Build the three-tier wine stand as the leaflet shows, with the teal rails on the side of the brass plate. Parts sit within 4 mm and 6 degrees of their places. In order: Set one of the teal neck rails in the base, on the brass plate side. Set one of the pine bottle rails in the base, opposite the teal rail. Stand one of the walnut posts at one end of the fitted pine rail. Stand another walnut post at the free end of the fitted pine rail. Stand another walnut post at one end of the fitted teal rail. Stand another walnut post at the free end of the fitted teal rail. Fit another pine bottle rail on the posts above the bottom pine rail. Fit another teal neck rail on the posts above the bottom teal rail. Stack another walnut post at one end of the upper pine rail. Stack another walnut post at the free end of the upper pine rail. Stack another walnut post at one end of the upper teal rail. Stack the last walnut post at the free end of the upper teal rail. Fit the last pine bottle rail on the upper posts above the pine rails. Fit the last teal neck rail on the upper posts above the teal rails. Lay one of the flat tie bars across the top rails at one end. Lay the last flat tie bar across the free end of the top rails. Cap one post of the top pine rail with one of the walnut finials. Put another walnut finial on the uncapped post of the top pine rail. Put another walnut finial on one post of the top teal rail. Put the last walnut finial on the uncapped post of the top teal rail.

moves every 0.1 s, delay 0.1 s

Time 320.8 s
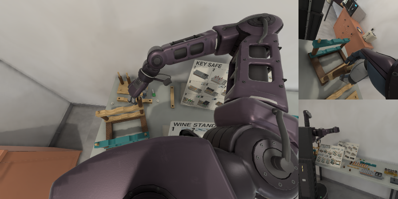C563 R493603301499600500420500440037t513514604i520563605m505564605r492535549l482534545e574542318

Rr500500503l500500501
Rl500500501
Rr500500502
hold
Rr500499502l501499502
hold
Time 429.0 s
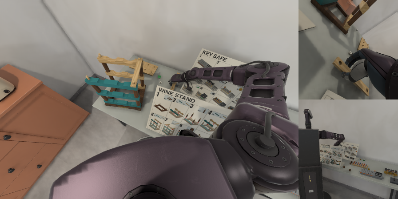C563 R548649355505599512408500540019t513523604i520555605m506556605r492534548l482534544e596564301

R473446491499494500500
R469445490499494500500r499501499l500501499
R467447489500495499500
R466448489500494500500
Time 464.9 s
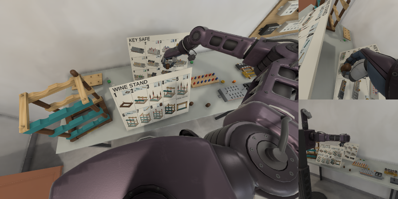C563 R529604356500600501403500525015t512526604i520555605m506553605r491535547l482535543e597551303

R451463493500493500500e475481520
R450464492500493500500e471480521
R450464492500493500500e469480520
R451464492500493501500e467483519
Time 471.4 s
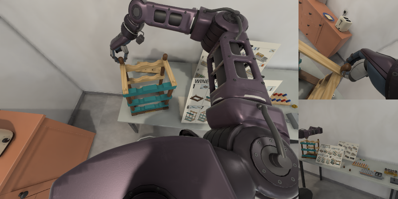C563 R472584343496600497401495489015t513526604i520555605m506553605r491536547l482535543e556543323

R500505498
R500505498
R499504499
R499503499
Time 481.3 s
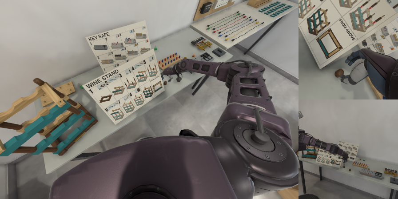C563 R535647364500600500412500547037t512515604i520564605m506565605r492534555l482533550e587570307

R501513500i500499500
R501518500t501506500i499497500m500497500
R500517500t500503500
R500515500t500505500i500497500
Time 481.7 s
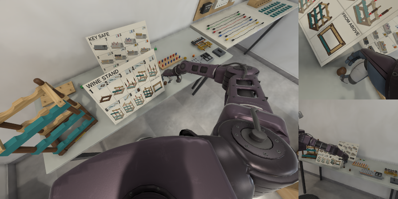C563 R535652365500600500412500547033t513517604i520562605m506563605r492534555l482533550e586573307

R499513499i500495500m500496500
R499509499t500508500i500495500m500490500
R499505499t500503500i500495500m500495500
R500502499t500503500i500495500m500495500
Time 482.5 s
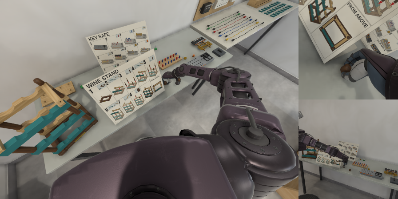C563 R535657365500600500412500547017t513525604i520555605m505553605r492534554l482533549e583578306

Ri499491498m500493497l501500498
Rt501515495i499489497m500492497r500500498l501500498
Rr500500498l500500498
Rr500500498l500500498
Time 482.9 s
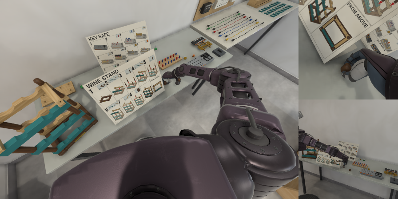C563 R535657365500600500412500547015t513526603i520555605m505553604r492534552l483533547e583578306

hold
Ri498491497m500493497r500500498l500501498
R499496499
R499489499
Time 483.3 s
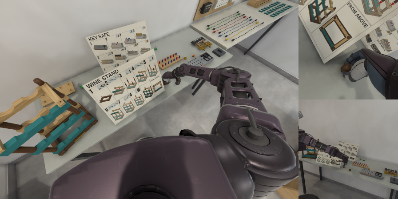C563 R535657365500600500412500547015t513526604i520555605m505553604r492534549l482534544e583578306

R499478499r500501499l500501499
R499466499e513476500
R498456499e514469501
R498446498499499500500
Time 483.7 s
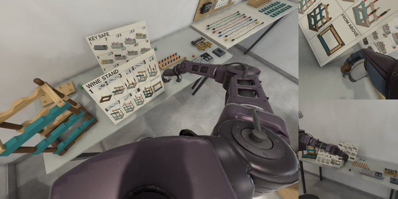C563 R535648365500600501412500547015t513526604i520555605m505553604r492535548l482535543e586573307

R496441497r500501499
R494440495500498500500
R492441494500498500500
R490442493500497500500
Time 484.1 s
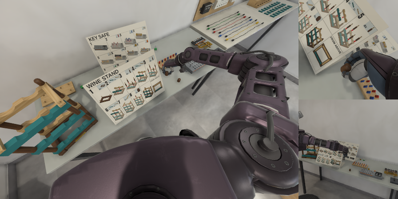C563 R534626364500600501411500545015t513526604i520555605m505553604r492535547l482535543e592561306

R487442491499496500500e505474499
R484442489499496500500
R480444487499495500500
R477446485500494500500
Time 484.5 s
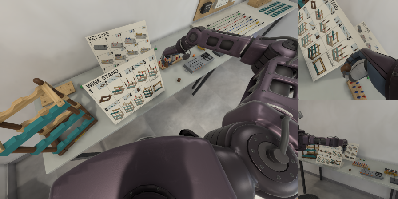C563 R529604360500600500409500541015t513526604i520555605m505553604r492535547l482535543e595550304

R472450482500492500500
R468454479500491500500
R464459476500490500500
R460464473500489500500e484481511
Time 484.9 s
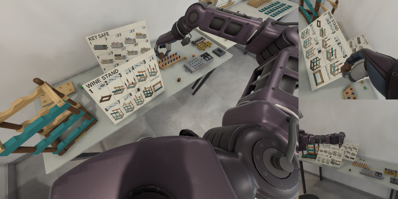C563 R518585354500600501405500532015t513526604i520555605m505553604r492535547l482535543e593544306

R456470471500488500500e480482513
R454476469499487500500e477483514
R452483468499487500500
R451488467500486500500
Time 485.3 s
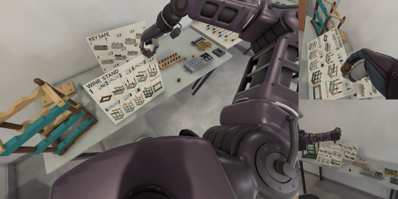C563 R502575343500600500401500516015t513526604i520555605m505553604r492535547l482535543e586537311

R450493467500487500500
R450497467500487501500
R449500466500487501500e460494515
R449501466500486501500e458493513
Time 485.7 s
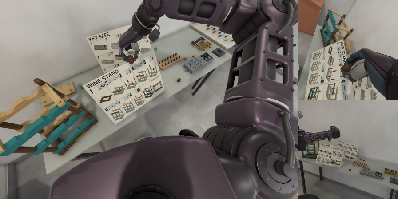C563 R484572330500600500400500498015t513526604i520555605m505553604r492535547l482535543e573534317

R449502467500487500500
R448502467500487500500
R448502468500488500500
R449500468500489501500
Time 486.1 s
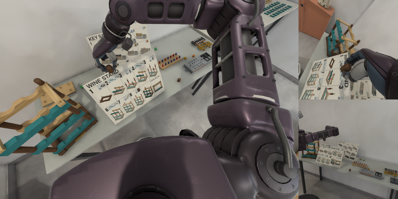C563 R464573318501600500402501481015t513526604i520555605m505553604r492535547l482535543e555532322

R448498469500489501500e447497500
R448496470500490500500e447496496
R447493471500491500500e445496492
R447491472500492501500e445497488
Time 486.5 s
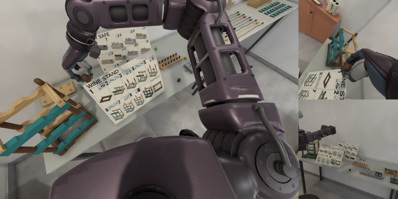C563 R445572306501600500406501467015t513526604i520555605m505553604r492535547l482535543e534531322

R448493472500492501500
R448500473500491501500
R452508475500490500500
R459516478500489501500
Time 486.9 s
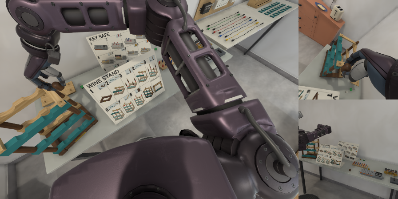C563 R425571296500600500410500456015t513526604i520555605m505553604r492535547l482535543e513532316

R471519484501491501500
R484520491501494501500
R494516496
R499511499i498490497m500494498r499501499
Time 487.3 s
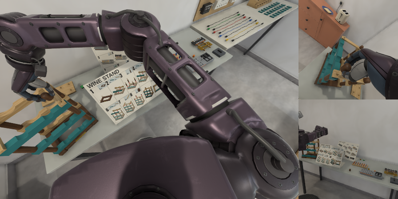C563 R415578291500600500415500447015t513526604i520555605m505553604r492535547l482535543e500538310

R500506499
hold
hold
hold
hold
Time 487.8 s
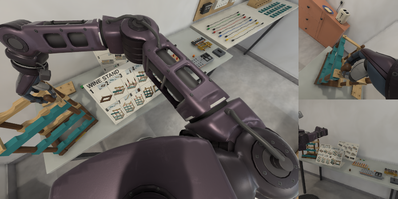C563 R415580291500600500415500447015t513526604i519555605m505553605r491536547l482535543e499540310

hold
hold
hold
R501500499e501496500
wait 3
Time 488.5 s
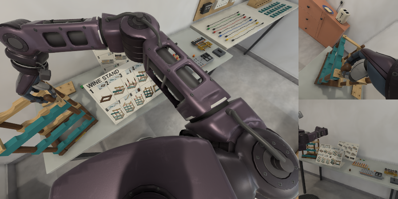C563 R415580291500600500415500447015t513526604i519555605m505553605r491536547l482535543e499539310

hold
R501503500497500501500
R502506501495500502500
R503508502493500502500
R503507502494500502500
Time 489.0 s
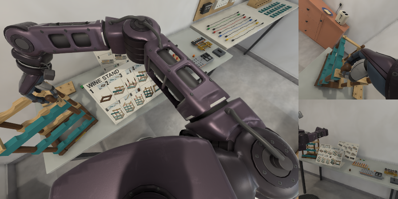C563 R415581291498600496415497447015t513526604i519555605m505553605r491536547l482535543e500541311

R501507501496500502500
R500506499
R500506499
R500505499
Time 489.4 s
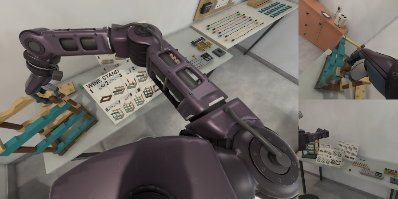C563 R416584291496600491415492447015t513526604i519555605m505553605r491536547l482535543e501545312

R500505499
R500505499
R501504499
R501503499
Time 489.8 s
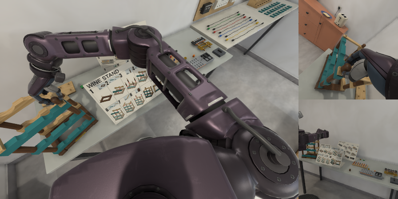C563 R416586291496600491415492447015t513526604i519555605m505553605r491536547l482535543e502546312

hold
R500501499
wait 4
R500500499
R500501499
R500502499t500512497i499492498m500495499
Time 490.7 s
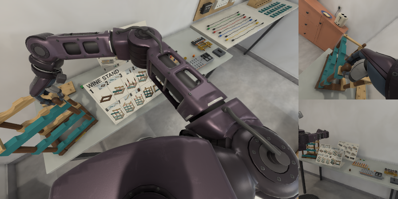C563 R416587291496600491415492447015t513526604i519555605m505553605r491536547l482535543e502547312

Rt500504499i500497499m500498499
R500501499t500499500i500501500m500501500
Rt500497500i500503500m500503500
Rt500495500i500505500m500505500
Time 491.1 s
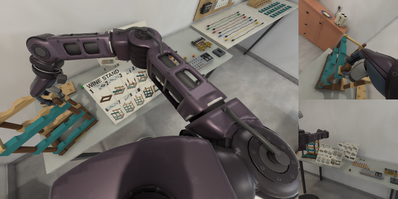C563 R416587291496600491415492447017t512525604i520556605m505554605r491536547l482535543e502547312

Rt501490500i500509500m500511500r500499504l500500501
Ri500506500m500509500r500499503l500498505
Rm500505500r500498505
Rt500498501r500500503l500500502
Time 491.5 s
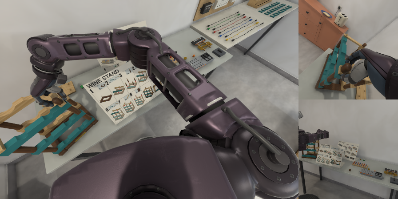C563 R416588291496600491415492447035t513516604i520564605m505563605r491535549l482534545e502548312

Rr500501503l501500501
Rr500500502l501500502
Rr500500502l501499502
hold
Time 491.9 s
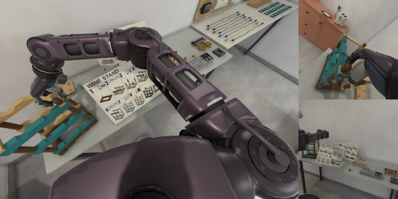C563 R416588291496600491415492447038t513514605i520564605m505564605r491535554l482533549e502548312

Rr500500501l500500501
Rr500499501
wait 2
R500493499
R501485499
R507475502500502500500
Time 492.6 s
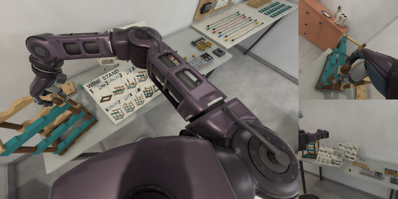C563 R416586291496600491415492447037t513514605i520564605m505564605r491534555l482533550e502547312

R515471507500504500500
R530477516500509500500e533478516
R543488523500512499500
R551499527500515499500
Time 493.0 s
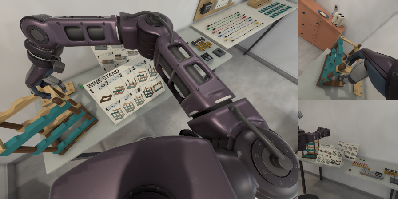C563 R423577296496600492412492454037t513514605i520564605m505564605r491534555l482533550e508541316

R553506527500515500500
R551511527500515500500e558496513
R550513526500515499500
R550514526501515499500
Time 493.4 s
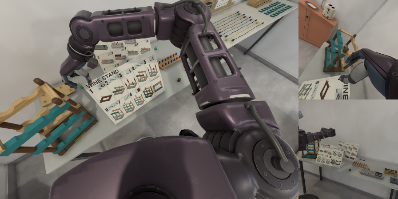C563 R442580306494600493404492473037t513514605i520564605m505564605r491534555l482533550e530538323

R550516526501515499500
R549516526501514499500e551502497
R548517526500514498500e549502494
R548517526500515498500
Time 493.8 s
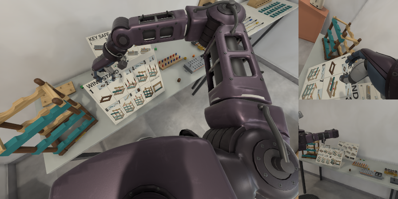C563 R462586317494600495401493492037t513514605i520564605m505564605r491534555l482533550e551538323

R549518526500515498500
R549519526501515498500
R549519526501515498500
R548520525501515498500e540509483
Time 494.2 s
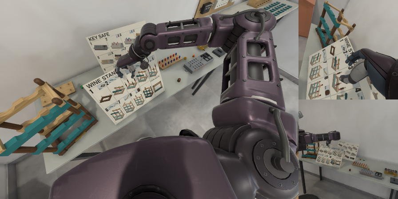C563 R480593328494600497401495512037t513514605i520564605m505564605r491534555l482533550e569541320

R548521525501515498500e536507482
R547522524501515498500
R547523524501516498500
R547524524501516498500
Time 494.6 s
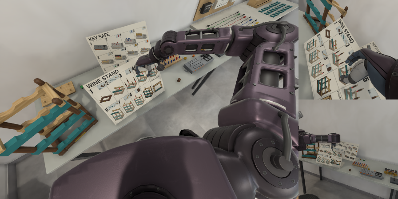C563 R499601338496600498405497532037t513514605i520564605m505564605r491534555l482533550e584544313

R547525524501515498500
R547525524500515498500
R547525524500515498500
R547525524500515499500e515506486
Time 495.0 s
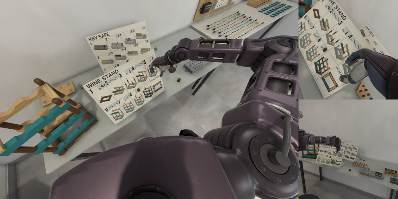C563 R517611348498600499414498550037t513514605i520564605m505564605r491534555l482533550e593549306

R546525524501514499500
R546525524501514499500
R546527524500514499500
R546527524500515499500
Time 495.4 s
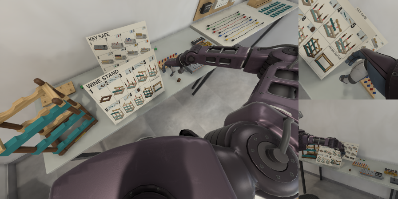C563 R535621357499600500425499566037t513514605i520564605m505564605r491534555l482533550e599552301

R545528523500514499500
R544530522501514499500
R542532521501513499500
R536532519501511499500
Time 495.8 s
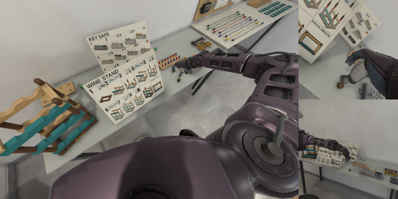C563 R553632366499600500438500579037t513514605i520564605m505564605r491534555l482533550e600556299

R528530515500509499500
R516526509500506499500
R507521504
R501514500
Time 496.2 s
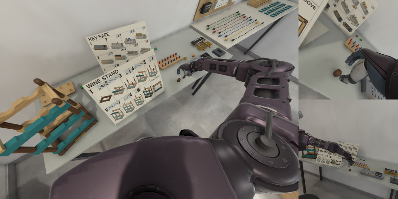C563 R563644372500600499447500585037t513514605i520564605m505564605r491534555l482533550e597563301

R499508499
R498503499
hold
hold
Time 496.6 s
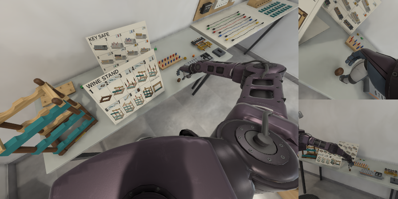C563 R563647372500600500447500585037t513514605i520564605m505564605r491534555l482533550e595566302

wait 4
R498498499e499496502
hold
hold
hold
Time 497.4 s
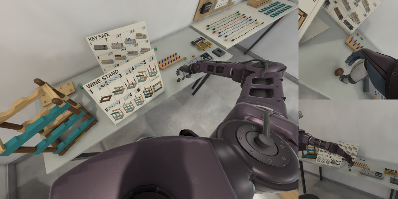C563 R562647372500600500447500585037t513514605i520564605m505564605r491534555l482533550e595565302

hold
R499503499
R499507499
R499516499
R499522500t500502500
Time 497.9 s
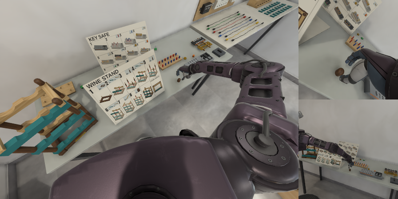C563 R562648372500600500447500585037t513514605i520564605m505564605r491534555l482533550e594566302

R498520500t500507499i500498500m500497500
R499513500t500503500i500497500
R499508499t500506499
R499506499t500503500i500496500m500496500
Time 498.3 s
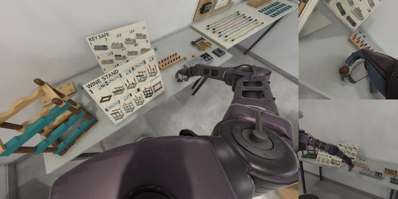C563 R562655372500600500447500585031t513518604i520562605m505562605r491534555l482533550e592571303

R499504499t500504500i500490500m500495500
Rt500503500i500496500m500495500
Rt500503500i500495500m500495500
Rt500504500i500497500m500495500
